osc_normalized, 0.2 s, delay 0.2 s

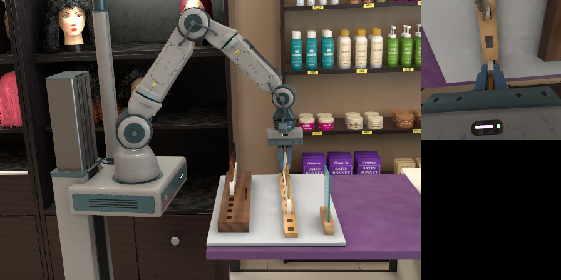R 534 57 61, 0 -1 -100, -99 -10 0, 11. Base. Camera 659 -1633 632, -20 94 -27, 98 20 -5

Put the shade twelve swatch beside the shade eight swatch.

[-0.086, -0.071, 0.119, 0.000, 0.000, 0.000, 0.99, 0.000, 0.000, 0.000]
